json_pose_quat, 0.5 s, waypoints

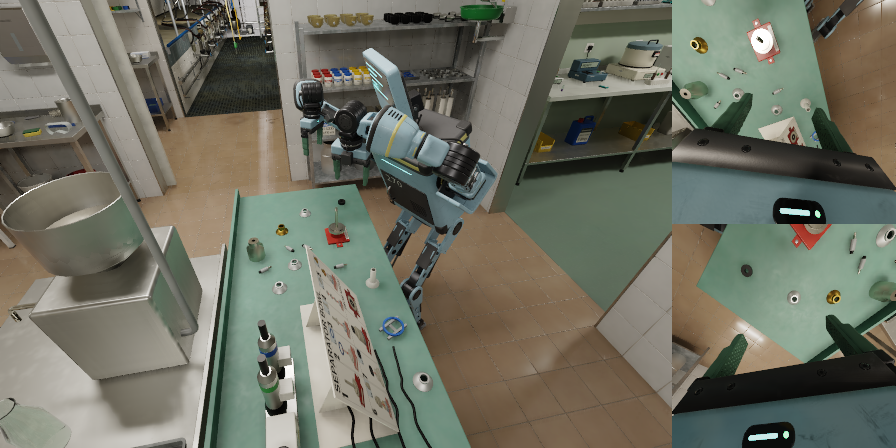R 387 -251 318, 5 0 -100, 86 51 4, 110. L 454 80 349, -7 -8 -99, -51 86 -3, 84. Base. Camera 1015 780 875, -45 -64 -62, -81 59 -2
{"right": {"position": [0.387, -0.251, 0.318], "rotation": [0.020, 0.497, 0.868, 0.012], "gripper": 0.110}, "left": {"position": [0.454, 0.080, 0.349], "rotation": [0.046, 0.261, -0.964, 0.029], "gripper": 0.084}, "base": [0.000, 0.000, 0.000]}

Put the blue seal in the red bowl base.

{"right": {"position": [0.388, -0.251, 0.318], "rotation": [0.020, 0.497, 0.868, 0.011]}, "left": {"position": [0.482, 0.190, 0.252], "rotation": [0.095, 0.541, -0.833, 0.068]}}
